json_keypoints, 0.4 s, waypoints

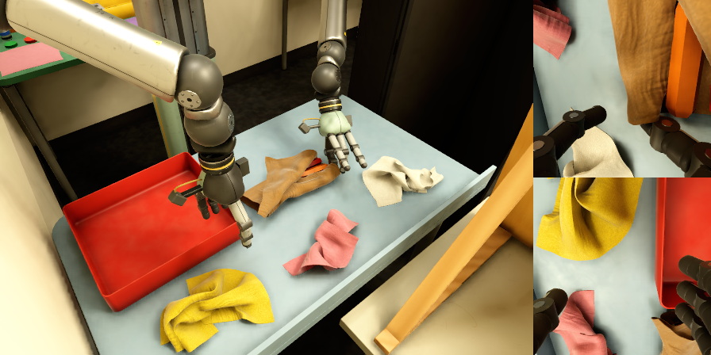R 563 -237 141, 9 0 -100, -100 -1 -9, 95, tips 0 -57 145, 23 55 147, 0 55 147, -23 55 147. L 508 134 40, 58 -25 -78, -74 24 -63, 27, tips 0 23 145, 23 -97 134, 0 -21 147, -23 -96 135. Base. Camera 974 -440 714, -58 41 -70, 60 80 -2
{"right": {"points": [552.2, -237.1, 261.0, 620.1, -236.3, 146.6, 505.6, -237.8, 136.4], "thumb": [0.0, -57.4, 144.9], "index": [23.0, 55.4, 146.9], "middle": [0.0, 55.2, 146.6], "ring": [-23.0, 55.2, 146.7]}, "left": {"points": [438.2, 163.7, 133.0, 490.4, 139.5, 25.0, 525.2, 128.3, 54.6], "thumb": [0.0, 23.4, 145.2], "index": [23.0, -97.3, 133.7], "middle": [0.0, -21.3, 146.8], "ring": [-23.0, -95.7, 135.1]}, "base": [0.0, 0.0, 0.000]}

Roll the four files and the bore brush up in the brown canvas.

{"right": {"points": [552.1, -237.2, 261.1, 620.3, -236.3, 146.7, 505.2, -237.9, 136.5], "thumb": [0.0, -57.2, 144.9], "index": [23.0, 55.0, 146.8], "middle": [0.0, 54.8, 146.5], "ring": [-23.0, 54.8, 146.7]}, "left": {"points": [438.9, 161.0, 133.1, 491.1, 136.8, 25.2, 525.9, 125.6, 54.8], "thumb": [0.0, 23.4, 145.3], "index": [23.0, -101.3, 130.8], "middle": [0.0, -21.7, 147.2], "ring": [-23.0, -101.9, 129.4]}, "base": [0.0, 0.1, 0.000]}
